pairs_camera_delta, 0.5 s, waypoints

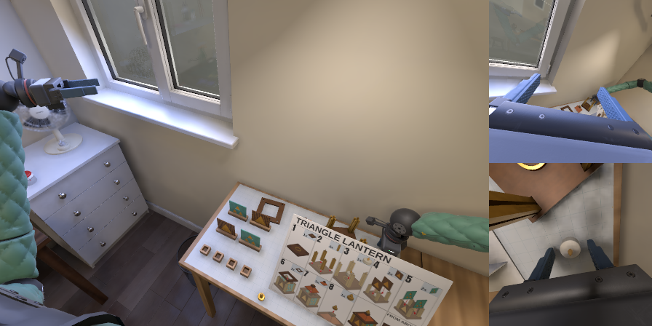R 526 346 876, 0 74 67, 46 -60 66, 62. L -416 -211 620, 89 -25 38, 46 44 -77, 110. Base. Camera 868, 0 -74 -67

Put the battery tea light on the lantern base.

R: position x=-1 y=+3 z=+2 rotation rx=+0.1 ry=+0.0 rz=+0.0 grip=-30 | L: position x=+0 y=+0 z=+0 rotation rx=+0.1 ry=+0.0 rz=+0.0 | base forward=+0 left=+0 turn_left=+0.0
